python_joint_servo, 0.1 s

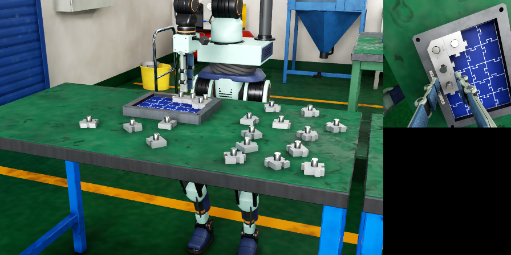R joints 1 21 -5 132 4 27 -96, 378 -34 83, 0 0 -100, 100 -6 0, 37. Torso joints 400. Base. Camera 1852 590 480, -87 -36 -33, -38 93 0
arm.servo_j([0.014, 0.366, -0.089, 2.306, 0.069, 0.471, -1.674])
arm.gripper.move(0.037)
torso.move(0.400)
base.move(0.000, 0.000, 0.000)

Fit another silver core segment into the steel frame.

arm.servo_j([-0.112, 0.361, -0.064, 2.283, 0.045, 0.497, -1.556])
